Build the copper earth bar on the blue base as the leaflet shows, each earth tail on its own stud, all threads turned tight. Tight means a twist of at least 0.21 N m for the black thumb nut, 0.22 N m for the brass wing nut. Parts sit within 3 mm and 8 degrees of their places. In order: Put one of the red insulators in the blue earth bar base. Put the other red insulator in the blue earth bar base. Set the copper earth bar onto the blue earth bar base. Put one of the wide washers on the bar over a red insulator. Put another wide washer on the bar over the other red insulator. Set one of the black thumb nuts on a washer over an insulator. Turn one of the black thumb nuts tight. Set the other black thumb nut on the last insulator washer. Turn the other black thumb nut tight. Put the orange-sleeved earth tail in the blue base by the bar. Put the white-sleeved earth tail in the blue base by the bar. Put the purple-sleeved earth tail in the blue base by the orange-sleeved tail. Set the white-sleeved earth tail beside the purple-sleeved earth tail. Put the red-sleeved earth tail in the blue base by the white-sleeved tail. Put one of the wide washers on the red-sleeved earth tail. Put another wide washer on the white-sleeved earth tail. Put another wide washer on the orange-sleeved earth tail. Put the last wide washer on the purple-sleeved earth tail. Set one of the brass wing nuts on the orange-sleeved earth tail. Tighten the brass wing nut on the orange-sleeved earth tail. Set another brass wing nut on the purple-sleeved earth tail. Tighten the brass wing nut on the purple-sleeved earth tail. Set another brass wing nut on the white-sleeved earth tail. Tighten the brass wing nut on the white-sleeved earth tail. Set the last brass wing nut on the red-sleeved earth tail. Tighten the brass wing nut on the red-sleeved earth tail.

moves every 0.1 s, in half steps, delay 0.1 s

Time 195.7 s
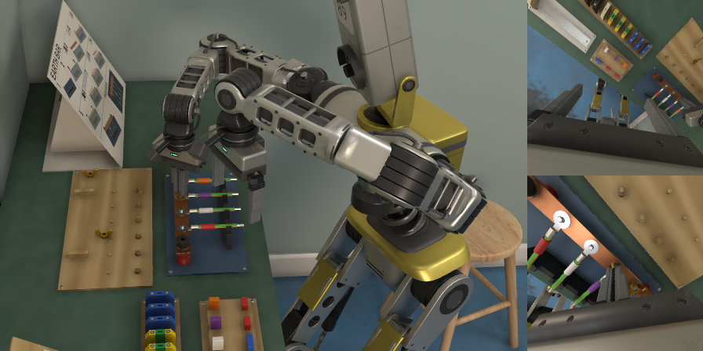C535 R463769612500600500415500552003e481717682 L495708526500600500447500585110e556665490

R500502500500600500500
R500502500500608500500
R500502500500608500500
R500502500500592500500
R500502500500572500500
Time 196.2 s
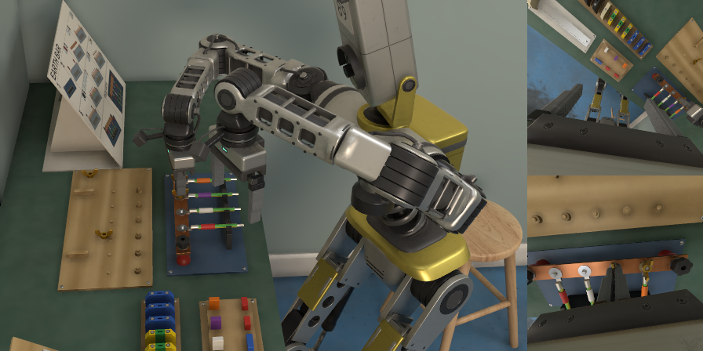C535 R463769612500600500489500599003e480718682 L495708526500600500447500585110e556665490

R500502500500542500500
hold
hold
R500502500500504500523
hold
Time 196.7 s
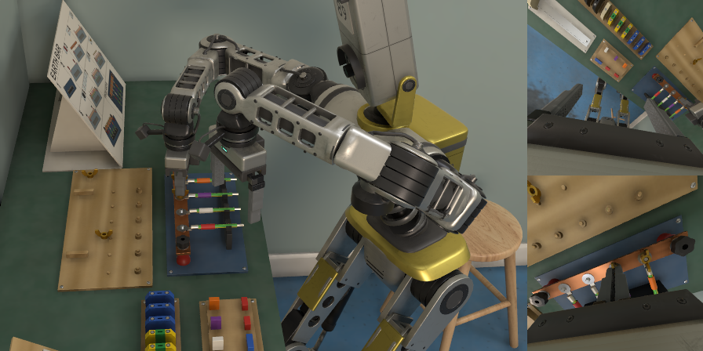C535 R463769612500600500507500600011e480718682 L495708526500600500447500585110e556665490

hold
hold
hold
hold
R500486500
R496470502500496500522
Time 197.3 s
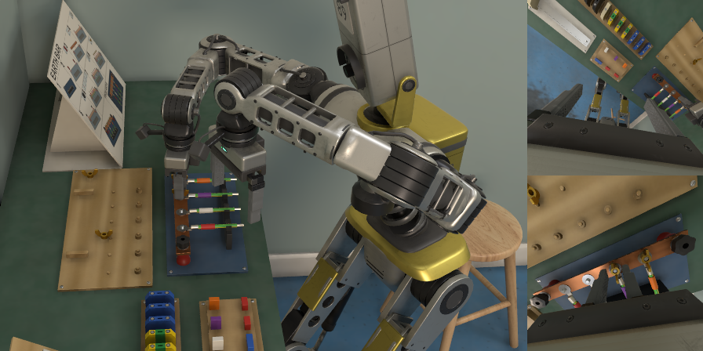C535 R463768612500600500508500600026e480718682 L495708526500600500447500585110e556665490

R476464511503474501500
R450466525507450501500
R422478537512426501500
R403488547513412500500e490496490
R395500554516406496500e489500488
